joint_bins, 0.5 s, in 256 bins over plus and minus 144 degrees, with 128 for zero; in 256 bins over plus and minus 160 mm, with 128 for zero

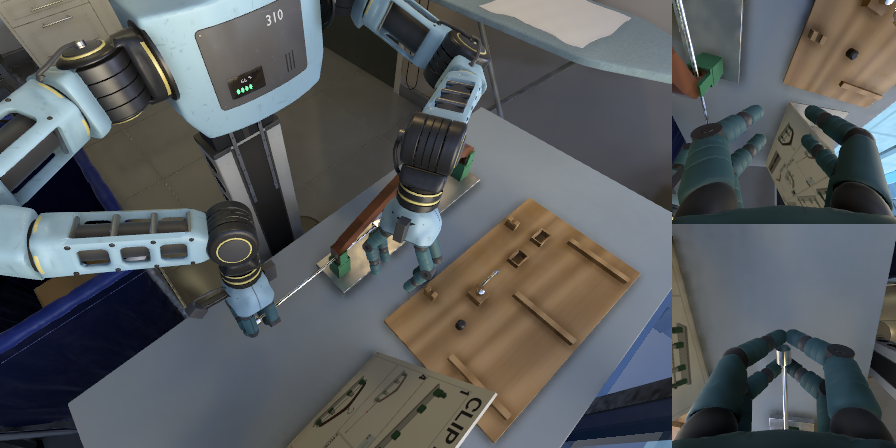R joints 100 65 -120 129 -112 78 69, 390 -265 74, 14 -18 -97, -99 1 -14, 0, tips 19 -4 130, 19 9 130, -19 7 129, -19 -6 129. L joints 70 15 -67 88 -112 86 82, 510 -44 161, 15 -31 -94, 95 29 6, 42, tips 19 29 131, 19 -29 131, -19 -29 131, -19 28 131. Torso joints 753. Base. Camera 655 -276 682, -45 34 -83, 66 75 -4

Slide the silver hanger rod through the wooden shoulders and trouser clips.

125 112 132 125 131 130 139 0 128 129 128 128 126 127 128 126 128 128 130 128 125 120 129 104 128 113 117 96 128 128 128 128 128 128 128 128 128 128 128 128 129 128 128 128
